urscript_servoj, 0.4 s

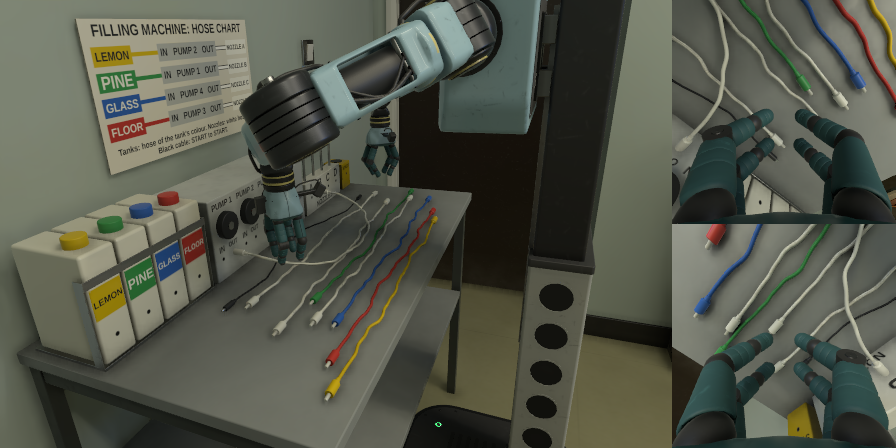R joints 56 80 -82 104 80 -68 -19, 394 -391 107, -2 4 -100, 72 70 1, 21, tips 19 -19 131, 19 19 131, -19 19 131, -19 -19 131. L joints 59 60 -86 117 67 -76 17, 381 215 107, -1 -3 -100, -75 66 -1, 21, tips 18 19 131, 19 -19 131, -19 -19 131, -19 19 131. Torso joints 801. Base. Camera -72 954 501, 39 -84 -37, -91 -40 -5
servoj([0.9825, 1.3898, -1.4263, 1.8227, 1.3994, -1.1819, -0.3235]) # right
rq_move(206) # right
set_thumb([0.019, -0.019, 0.131]) # right
set_index([0.019, 0.019, 0.131]) # right
set_middle([-0.019, 0.019, 0.131]) # right
set_ring([-0.019, -0.019, 0.131]) # right
servoj([1.0304, 1.0557, -1.5007, 2.0450, 1.1713, -1.3184, 0.3022]) # left
rq_move(206) # left
set_thumb([0.018, 0.019, 0.131]) # left
set_index([0.019, -0.019, 0.131]) # left
set_middle([-0.019, -0.019, 0.131]) # left
set_ring([-0.019, 0.019, 0.131]) # left
set_torso([0.801])
set_base([0.000, 0.000, 0.0000])

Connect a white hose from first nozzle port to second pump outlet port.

servoj([0.8922, 1.5741, -1.4558, 1.8685, 1.4494, -1.0341, 0.0187]) # right
set_ring([-0.019, -0.018, 0.131]) # right
servoj([0.9011, 1.3086, -1.4954, 2.2104, 1.1087, -1.1964, 0.7392]) # left
rq_move(207) # left
set_thumb([0.019, 0.020, 0.131]) # left
set_ring([-0.019, 0.020, 0.132]) # left
